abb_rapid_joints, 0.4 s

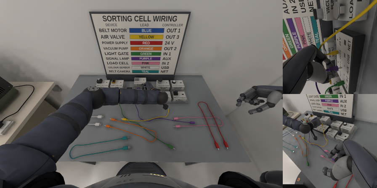R joints 43 107 -55 100 152 -72 -18, 340 -412 1077, -40 64 -65, 91 36 -22, 16, tips 15 25 124, 15 68 125, 7 43 74, -10 40 66, -22 39 59. L joints 69 -2 -101 75 14 -98 45, 589 2 881, 28 75 -60, -94 35 0, 2, tips 15 -33 125, 17 -57 126, 7 -44 64, -10 -42 57, -22 -41 52. Torso joints 711. Base. Head 0 50. Camera 127 0 1418, 64 0 -77, 0 -100 0
T_ROB_R: MoveAbsJ [42.9,107.0,-54.7,100.5,151.5,-71.7,-17.7], vmax, fine, tool0;
T_ROB_R: g_MoveTo 15.9;
T_ROB_R: Set_thumb [15.1,25.1,124.2];
T_ROB_R: Set_index [14.9,68.5,125.2];
T_ROB_R: Set_middle [6.6,43.4,73.7];
T_ROB_R: Set_ring [-10.0,40.1,66.0];
T_ROB_R: Set_little [-21.6,39.1,59.5];
T_ROB_L: MoveAbsJ [69.2,-2.1,-100.5,75.0,13.9,-98.3,45.2], vmax, fine, tool0;
T_ROB_L: g_MoveTo 2.0;
T_ROB_L: Set_thumb [15.0,-33.5,124.5];
T_ROB_L: Set_index [16.5,-56.6,126.3];
T_ROB_L: Set_middle [6.6,-44.4,64.1];
T_ROB_L: Set_ring [-9.9,-42.2,57.2];
T_ROB_L: Set_little [-22.0,-41.4,52.1];
Set_torso [711.4];
Set_base [0.0,0.0,0.0];
Set_head [0.0,50.5];

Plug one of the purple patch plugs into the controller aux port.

T_ROB_R: MoveAbsJ [42.9,107.0,-54.7,100.4,151.5,-71.8,-17.7], vmax, fine, tool0;
T_ROB_R: Set_thumb [15.2,24.9,124.3];
T_ROB_R: Set_index [14.8,68.2,125.1];
T_ROB_R: Set_middle [6.6,43.6,73.9];
T_ROB_R: Set_ring [-10.0,40.2,65.8];
T_ROB_R: Set_little [-20.6,38.9,59.4];
T_ROB_L: MoveAbsJ [67.7,-1.4,-102.2,76.4,8.9,-98.3,50.8], vmax, fine, tool0;
T_ROB_L: g_MoveTo 0.0;
T_ROB_L: Set_thumb [16.0,-43.4,121.7];
T_ROB_L: Set_index [17.4,-46.8,122.6];
T_ROB_L: Set_middle [6.6,-45.1,63.6];
T_ROB_L: Set_ring [-10.0,-42.8,56.5];
T_ROB_L: Set_little [-21.0,-40.7,51.4];
